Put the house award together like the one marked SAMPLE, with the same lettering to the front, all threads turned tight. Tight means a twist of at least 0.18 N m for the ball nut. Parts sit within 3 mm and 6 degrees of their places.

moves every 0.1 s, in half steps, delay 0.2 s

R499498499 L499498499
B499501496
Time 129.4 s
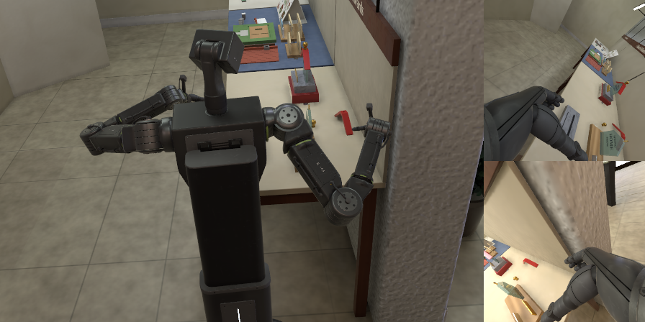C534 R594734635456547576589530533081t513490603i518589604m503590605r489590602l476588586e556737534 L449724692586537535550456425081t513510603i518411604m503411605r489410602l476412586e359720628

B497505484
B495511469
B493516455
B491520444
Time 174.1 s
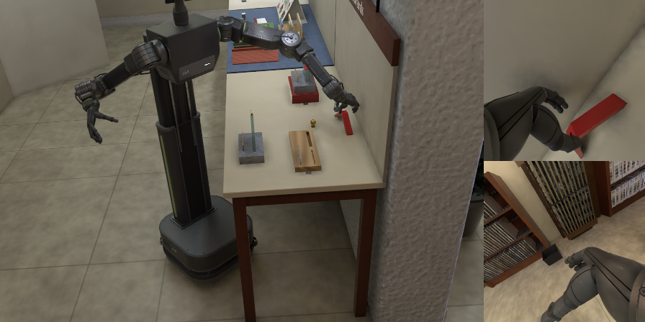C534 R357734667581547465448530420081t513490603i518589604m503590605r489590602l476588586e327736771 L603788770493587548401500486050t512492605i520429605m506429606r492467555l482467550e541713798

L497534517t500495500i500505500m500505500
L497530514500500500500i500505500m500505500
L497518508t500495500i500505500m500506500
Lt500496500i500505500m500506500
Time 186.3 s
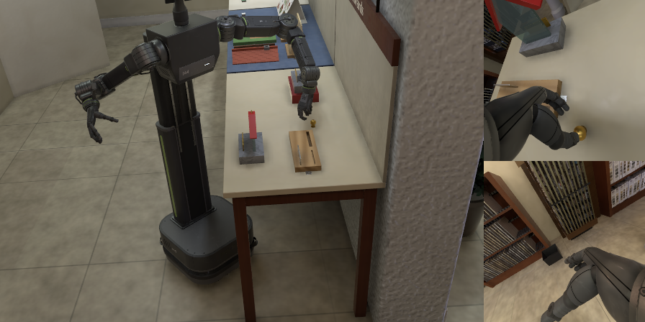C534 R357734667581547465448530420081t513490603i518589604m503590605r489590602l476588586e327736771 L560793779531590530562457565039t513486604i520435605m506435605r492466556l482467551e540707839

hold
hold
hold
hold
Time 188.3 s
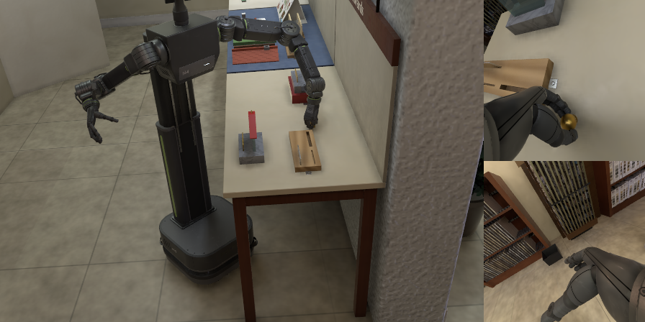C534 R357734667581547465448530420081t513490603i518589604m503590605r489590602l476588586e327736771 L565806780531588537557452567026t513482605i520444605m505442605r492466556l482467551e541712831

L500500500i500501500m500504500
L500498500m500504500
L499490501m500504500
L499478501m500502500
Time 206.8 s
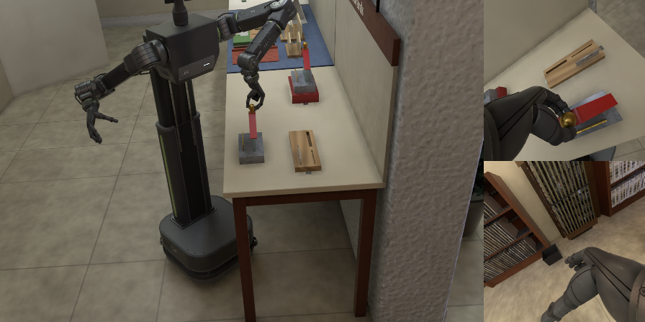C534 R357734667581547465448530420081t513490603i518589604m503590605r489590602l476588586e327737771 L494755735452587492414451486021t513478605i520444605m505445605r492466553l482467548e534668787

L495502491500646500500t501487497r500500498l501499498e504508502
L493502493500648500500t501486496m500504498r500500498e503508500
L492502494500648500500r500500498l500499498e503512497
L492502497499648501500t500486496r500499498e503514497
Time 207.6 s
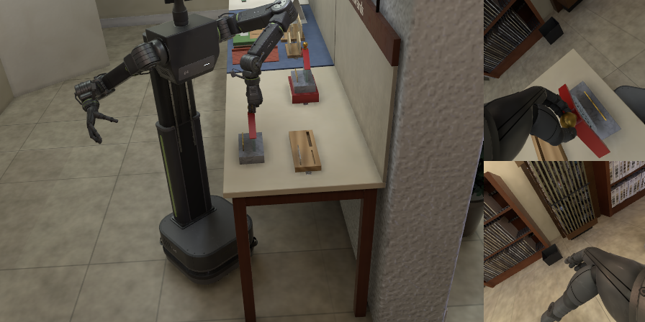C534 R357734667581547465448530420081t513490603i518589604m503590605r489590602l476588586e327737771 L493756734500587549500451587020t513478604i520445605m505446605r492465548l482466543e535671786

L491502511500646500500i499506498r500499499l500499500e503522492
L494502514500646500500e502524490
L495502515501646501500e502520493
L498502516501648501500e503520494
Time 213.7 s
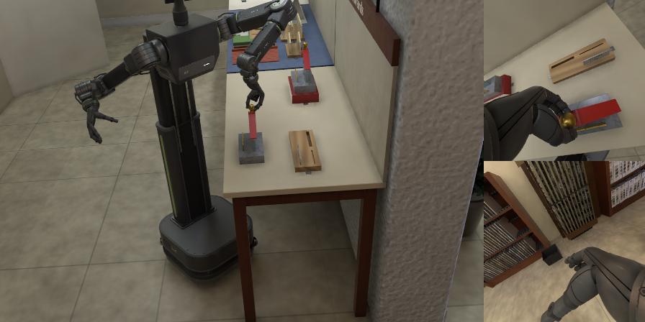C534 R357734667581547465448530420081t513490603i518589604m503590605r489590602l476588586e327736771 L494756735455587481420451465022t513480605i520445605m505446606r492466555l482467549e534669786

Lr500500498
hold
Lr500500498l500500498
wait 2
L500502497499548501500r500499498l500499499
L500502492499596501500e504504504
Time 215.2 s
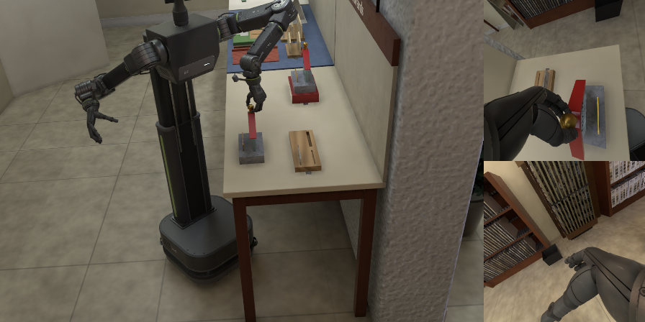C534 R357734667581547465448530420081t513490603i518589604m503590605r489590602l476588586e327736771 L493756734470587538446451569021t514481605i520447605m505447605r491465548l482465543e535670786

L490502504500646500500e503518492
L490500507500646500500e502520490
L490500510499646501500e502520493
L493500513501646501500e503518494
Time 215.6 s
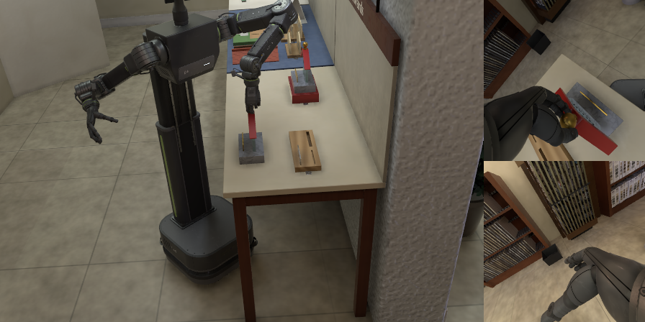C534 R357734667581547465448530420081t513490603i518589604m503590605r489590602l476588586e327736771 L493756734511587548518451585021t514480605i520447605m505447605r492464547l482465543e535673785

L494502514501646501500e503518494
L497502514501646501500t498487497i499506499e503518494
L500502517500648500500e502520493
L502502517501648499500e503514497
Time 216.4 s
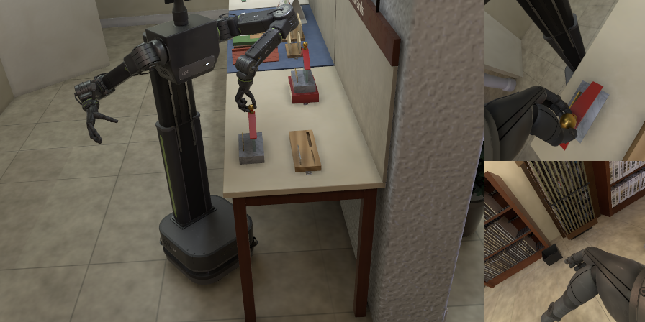C534 R357734667581547465448530420081t513490603i518589604m503590605r489590602l476588586e327736771 L493756735545587480581451467021t512480605i520447605m505447605r492464547l482465543e536678783

L513500507501646499500e494478500
L513500505501646499500e492470500
L513502502500648497500e491470503
L511502500500640497500t499490498i499504499m500504499e496480504
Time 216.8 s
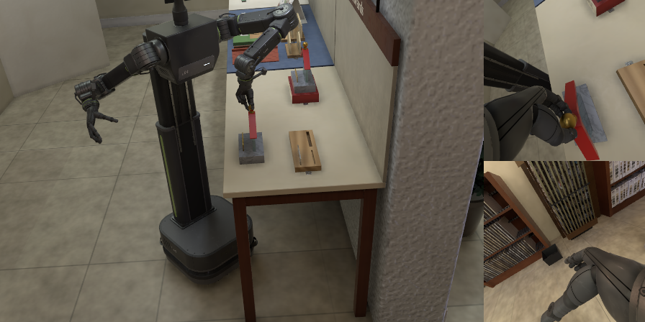C534 R357734667581547465448530420081t513490603i518589604m503590605r489590602l476588586e327736771 L493756735514587453526451417021t513480605i520447605m505447605r492464547l482465543e536677784

L507502499500598497500t500496500i500501500m500501500e498488504
Lt500501500i500499500m500499500
L503500500500518500500t500501500m500498500
Lt500502500i500498500m500497500
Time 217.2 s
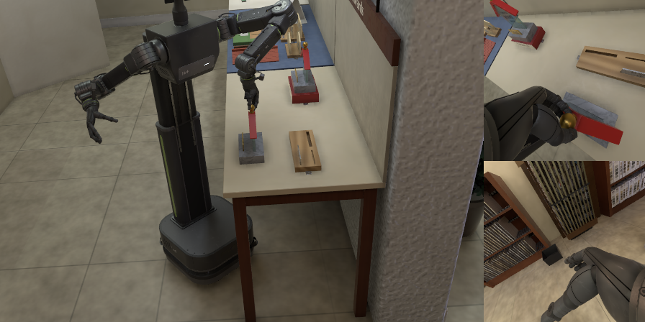C534 R357734667581547465448530420081t513490603i518589604m503590605r489590602l476588586e327736771 L493756735476587457458451423021t512480605i520447605m505447605r492464547l482465543e535673785

Lt500502500i500497500m500496500
L500500503t500505500i500493500m500492500r500501501l500501501
Lt500503499i500493500r500502503
Lt500501499r500501505l500502504
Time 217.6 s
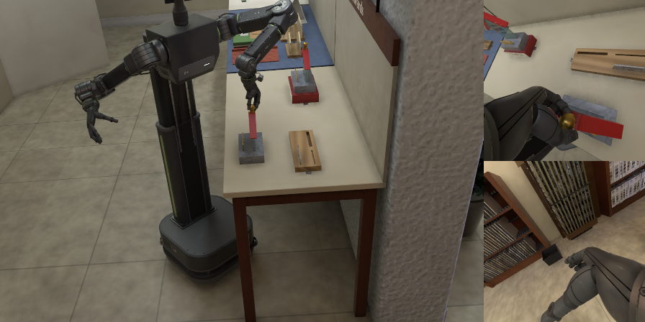C534 R357734667581547465448530420081t513490603i518589604m503590605r489590602l476588586e327736771 L494757735473587460452451427025t513482605i521444605m505444605r492464547l482465543e535673785

Lm501498500l500501503
Lt500499500i499499500r500500502l501501505
Lr500500502
L499500501499492499500l501500503
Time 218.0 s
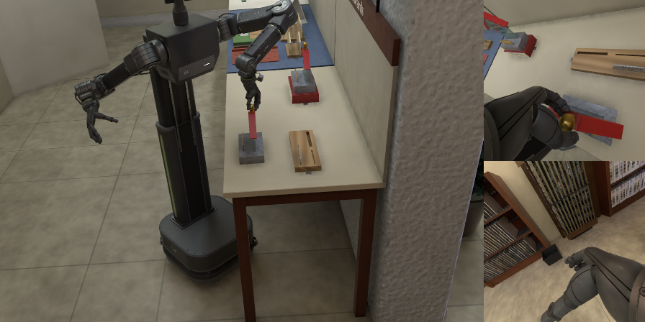C534 R357734667581547465448530420081t513490603i518589604m503590605r489590602l476588586e327736771 L493757735473587459452451427035t513485604i521438605m505438605r492466551l482467546e535673785

L496500504499450499500r500500502
L493498504500404500500r500500502l500500501e495498489
L491498505500370500500e493496487
L490498504500358500500e492496486
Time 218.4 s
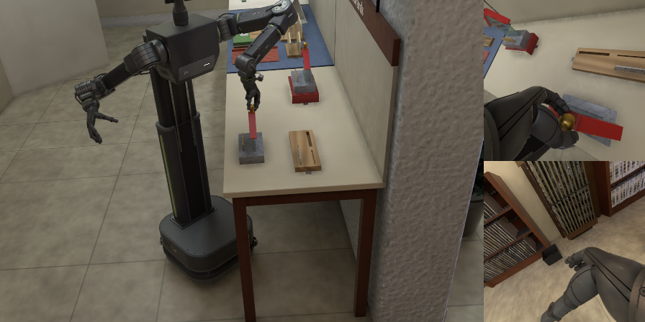C534 R357734667581547465448530420081t513490603i518589604m503590605r489590602l476588586e327736771 L493757735477587457458451423034t513484604i520437605m506437605r492466553l482467549e535673785

L490500501500356500500e492494488
L489500500499354501500e493496490
L490500498499354501500e493492493
L493500496500354503500e493488496
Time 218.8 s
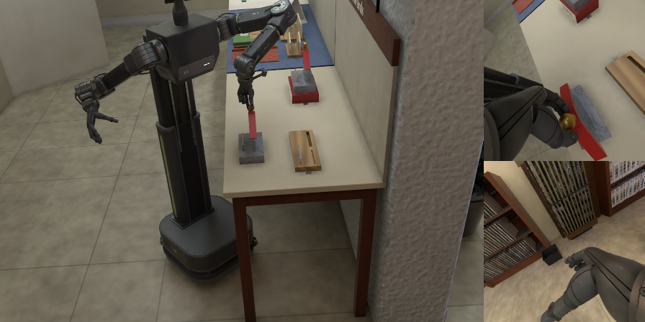C534 R357734667581547465448530420081t513490603i518589604m503590605r489590602l476588586e327736771 L493757735515587454526451417034t513484604i520437605m506437605r492466555l482467550e534672782

L494500494500354503500e492484497
L496498493499354501500e493484498
L499498493500354500500e492476500
L502498493500354500500
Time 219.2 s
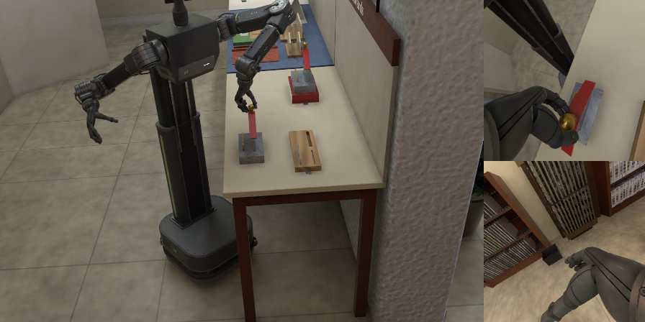C534 R357734667581547465448530420081t513490603i518589604m503590605r489590602l476588586e327736771 L493757735545587481581451467034t513484604i520437605m506437605r492466555l482467550e532670781

L504498493499354501500e500490508
L504498493499354501500e510504516
L507500496499354501500e514512517
L509500497499354501500e515512519
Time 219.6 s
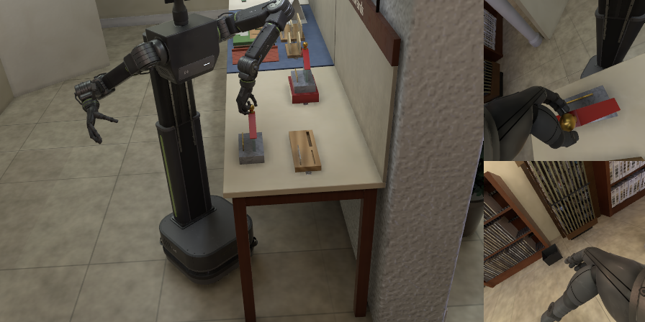C534 R357734667581547465448530420081t513490603i518589604m503590605r489590602l476588586e327736771 L493757734546587518581451532034t513484604i520437605m506437605r492466555l482467550e531667781

L510500499499354501500e512508519
L511498500499354499500e508502514
L511498503499354499500e501492510
L508498506500354500500e503494509
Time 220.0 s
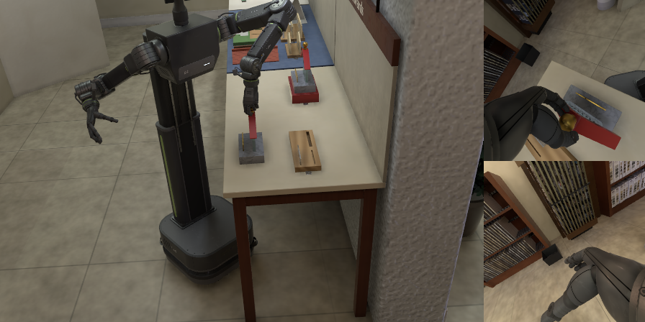C534 R357734667581547465448530420081t513490603i518589604m503590605r489590602l476588586e327736771 L493757734510587548518451585034t513484604i520437605m506437605r492466555l482467550e533669784

L508500509499354501500e508510512
L508500509500354500500
L507500510500354500500
L505498511500354500500t500497500i500503500m500503500
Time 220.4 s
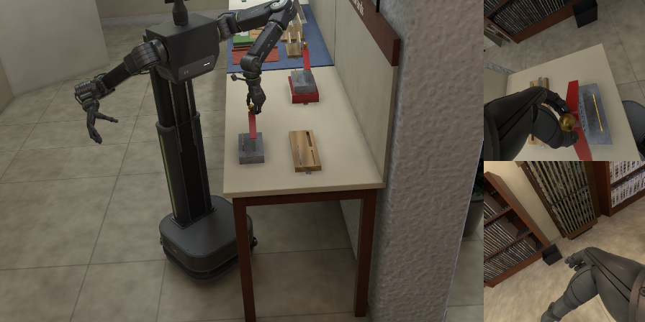C534 R357734667581547465448530420081t513490603i518589604m503590605r489590602l476588586e327736771 L493756734470587538446451569034t513484604i520437605m506437605r492466555l482467550e534669786

L501498513500352500500t500495500i500505500m500505500e493492493
L500500514501360499500t500495500
L498500510501402499500t500495500i500505500m500505500
L500500506t500496500i500505500m500505500
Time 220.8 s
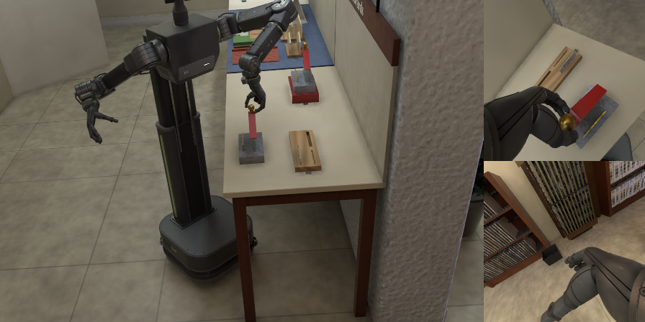C534 R357734667581547465448530420081t513490603i518589604m503590605r489590602l476588586e327736771 L494757734451587501413451503030t513482604i520440605m506440605r492466555l482467550e535670787

L500500503500484500500t500501500i501500500m500505500
Lt501496499i500501499m500501499
Lt501491498i500502499m500502499r500500499l500500499
Lt501492498i499503499r500500498l500500498
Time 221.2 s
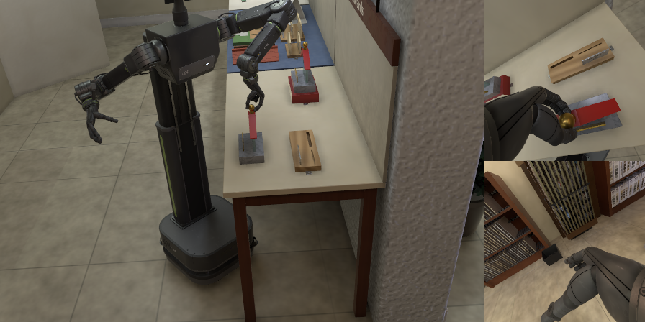C534 R357734667581547465448530420081t513490603i518589604m503590605r489590602l476588586e327736771 L494757735455587481420451466024t512480605i520444606m506444606r492466555l482467550e534669785

Lt500494499m500503499
L500500500500526500500t500493498i499504499m500505498r500500498l501500498
L502500496500572500500r500500498l501500498
L502498493500614500500r500500498e505502509
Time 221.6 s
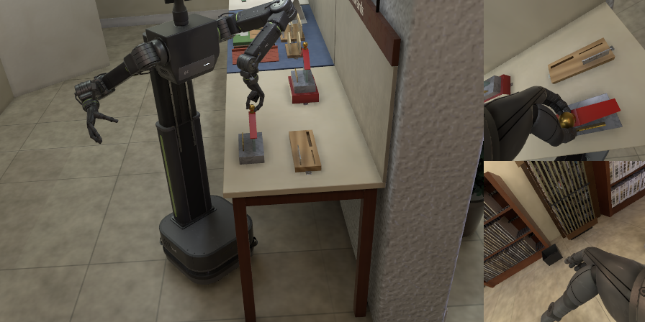C534 R357734667581547465448530420081t513490603i518589604m503590605r489590602l476588586e327736771 L494757735455587481420451466023t512479604i520444605m506443605r492466553l482467548e534669785

L500498492499636501500r500500498l500500498
L497498491497644500500r500500498l500500498e504502507
L495500491497646500500e503506503
L492500494499646499500m500504499r500500498l500499498e503506500
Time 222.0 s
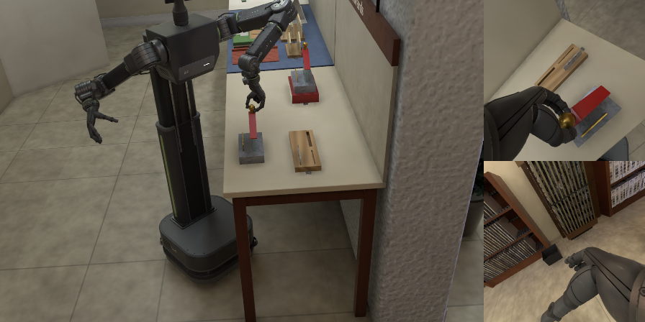C534 R357734667581547465448530420081t513490603i518589604m503590605r489590602l476588586e327736771 L494757734452587508414451512023t513479604i520444605m505443605r492466551l483467546e535670786

L490500496500646500500e503510497
L490498498500646500500t500491498r500499498e503512497
L489498500500648500500t500489498m500504499l500499499e503514494
L490498501499648501500t500488497i500504499m500505498e503516494
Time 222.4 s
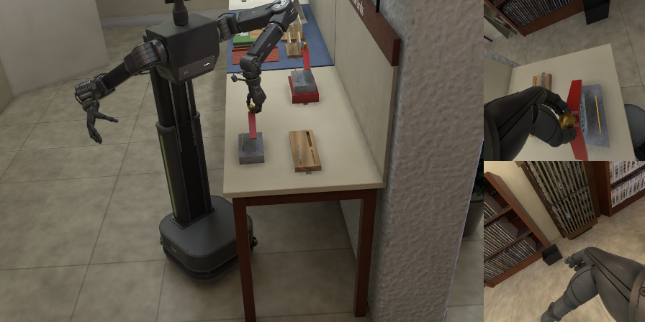C534 R357734667581547465448530420081t513490603i518589604m503590605r489590602l476588586e327736771 L493757734475588541454452574023t513479604i520444605m505444605r492466549l482466544e535671786

L490500504500646500500r499499499e503518492
L490500507501646501500t499489497i500505499e503518492
L493500510500646500500e502516493
L494500511500646500500e502518493
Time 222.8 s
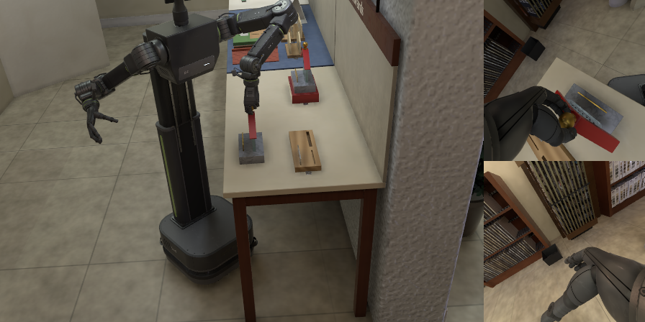C534 R357734667581547465448530420081t513490603i518589604m503590605r489590602l476588586e327736771 L493757734516588546528452583022t513479604i520445605m505444605r492465547l482465543e535673785

L495500513500646500500e502518493
L498498513500646500500e500520492
L501500513503648500500e502518493
L504500513501648499500e502512496
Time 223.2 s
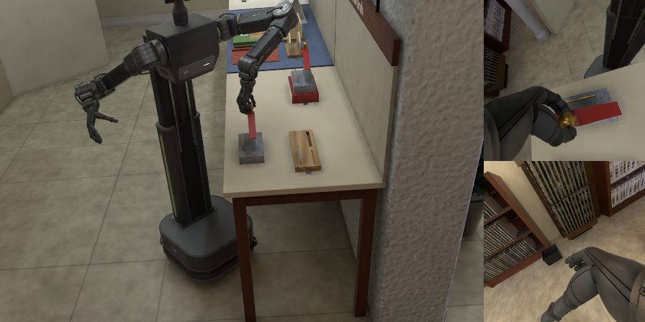C534 R357734667581547465448530420081t513490603i518589604m503590605r489590602l476588586e327736771 L492757734545587517581452532022t513478604i521445605m505443605r491464547l482465543e536676784

L505500514501646499500e501508499
L507498513500646500500e501506501
L508498512500646500500e499494501
L510500507499646499500e494478500
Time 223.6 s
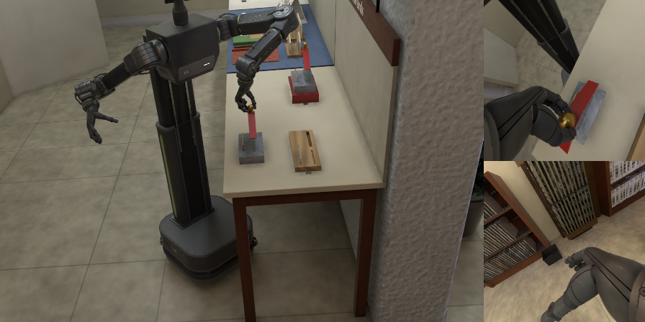C534 R357734667581547465448530420081t513490603i518589604m503590605r489590602l476588586e327736771 L493757735545587481581451466021t512478604i521445605m505443605r491464547l482465543e536679783

L511500506500646497500e494478500
L510500504500646497500e492470500
L510498502500646497500e493470504
L508498500500620500500t500495499i499502499m500503499e494476506
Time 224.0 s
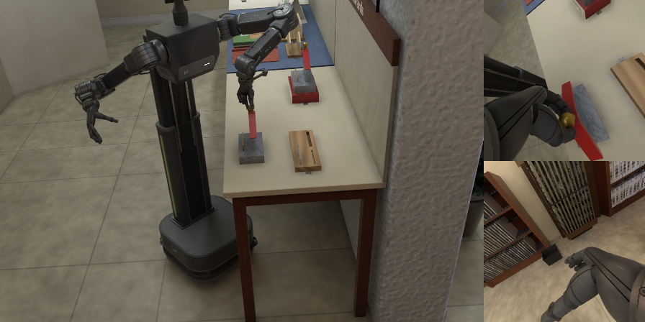C534 R357734667581547465448530420081t513490603i518589604m503590605r489590602l476588586e327736771 L493757735509587452517451414022t512479604i521446605m505443605r491464547l482465543e536677784

L504498502500574500500t500501500i500501500m500501500
Li500499500m500499500
Lt500502500i500498500m500498500
L500500503499502499500t499502500i500497500m500497500
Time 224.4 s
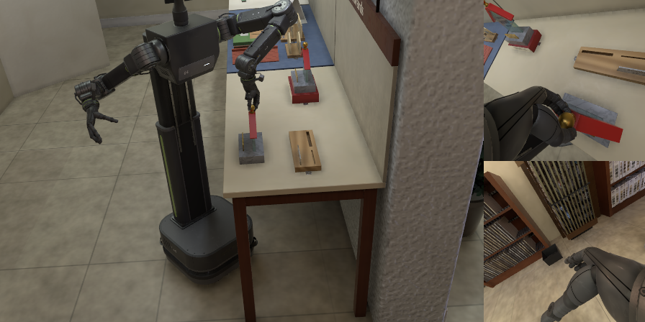C534 R357734667581547465448530420081t513490603i518589604m503590605r489590602l476588586e327737771 L493757735475587458456451425022t513479604i520445605m505443605r491464547l482465543e535673785

Lt499502500i500497500m500496500
Lt499503500i500497500
Lt500502500
Lt500501500i500497500m500499500r500501502l500501502
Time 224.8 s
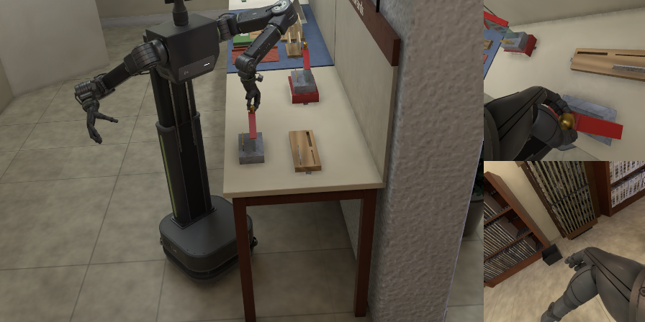C534 R357734667581547465448530420081t513490603i518589604m503590605r489590602l476588586e327736771 L493757735474587459452451427028t512482604i521442605m505441605r491464547l482465543e535673785

Lm500499500r500501505l500501503
L500498503t501500500i500498500m500499500r500500504
Lr500500502l501502503
L498498504500474500500i499499500r500500502l501502503
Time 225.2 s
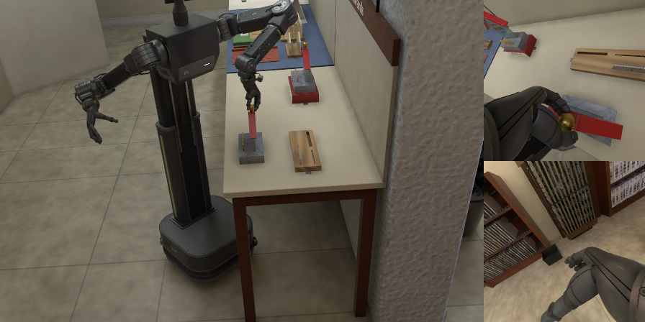C534 R357734667581547465448530420081t513490603i518589604m503590605r489590602l476588586e327736771 L493757735474587459452451427033t512484604i521439605m505438605r491466550l482466545e535673785

L494500506500430500500
L491500505500388500500m500499500e495498489
L490500504499366501500r500500502e493496487
L490498501499360501500l500499501e493494490
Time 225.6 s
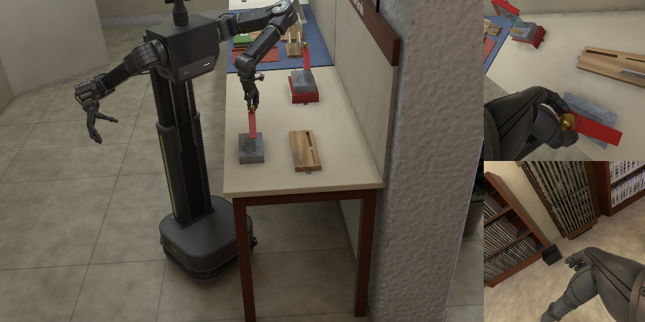C534 R357734667581547465448530420081t513490603i518589604m503590605r489590602l476588586e327736771 L493757735484587454471451418033t513484604i520438605m505438605r491466553l482468548e535673784

L490498501500358500500e493494490
L492498500501358501500r500500501e493492493
L492500497500358503500l500500501
L493500496499358501500
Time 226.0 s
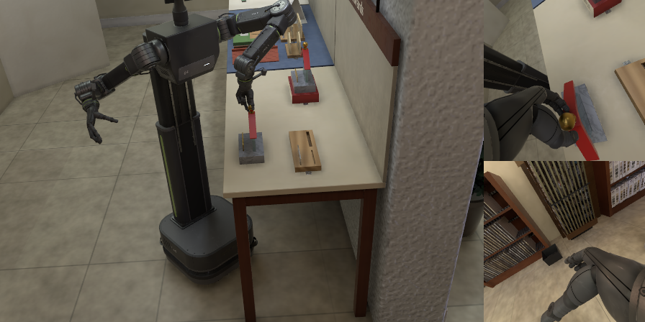C534 R357734667581547465448530420081t513490603i518589604m503590605r489590602l476588586e327736771 L493757735524587457541451423034t513484604i520438605m505437605r491466554l482467549e534672782

L494500494500358500500r500501501e493484496
L497498494500358500500e490476498
L499498493499358501500
L502498493499358501500
